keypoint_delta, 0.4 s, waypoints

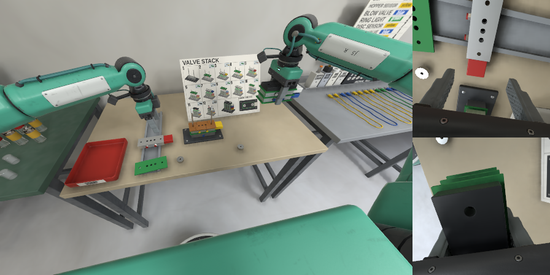R 267 292 488, 0 100 -1, -19 1 98, 56. L -207 378 431, 10 99 2, -21 0 98, 72. Base. Camera 497, 0 73 68, 100 0 0

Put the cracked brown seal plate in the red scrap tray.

R500498500498499509502499490 L617430536502500499499499498 B500500500
